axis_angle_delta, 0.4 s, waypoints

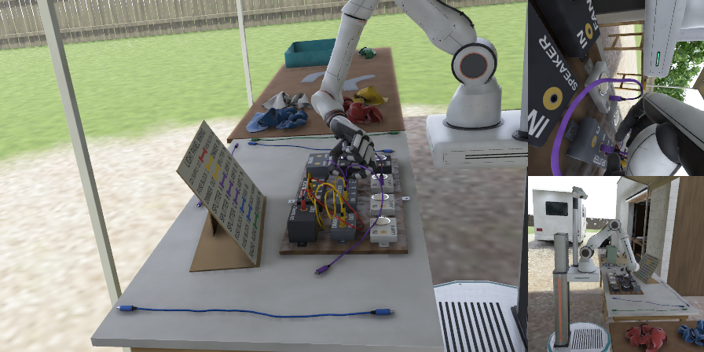R 428 140 66, 26 74 -62, -94 33 -1, 10, tips 24 44 155, 25 90 156, 9 62 106, -14 57 93, -31 56 84. Base. Camera 318 1668 687, 21 -91 -36, -98 -18 -11

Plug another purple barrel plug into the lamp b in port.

position: -1.4 -3.5 7.4; rotation: -0.71 -0.48 0.51 21.3; gripper: 1.0; thumb: 0.0 0.0 0.0; index: 0.0 -0.1 0.0; middle: 0.0 0.0 0.0; ring: 0.0 0.0 0.0; little: 0.1 0.0 -0.1
